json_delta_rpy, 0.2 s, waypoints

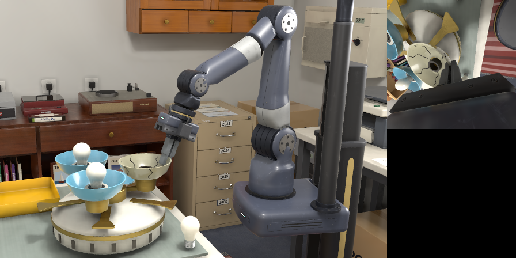R 430 161 187, 36 16 -92, -84 -38 -39, 4. Base. Camera 609 1423 606, -19 -95 -25, -98 19 2

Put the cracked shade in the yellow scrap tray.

{"arm": {"position": {"x": 2.3, "y": -2.5, "z": 22.3}, "rotation": {"roll": -0.4, "pitch": 0.1, "yaw": -0.1}, "grip": 0.00}, "base": {"forward": 0.6, "left": -0.2, "turn_left": 0.0}}
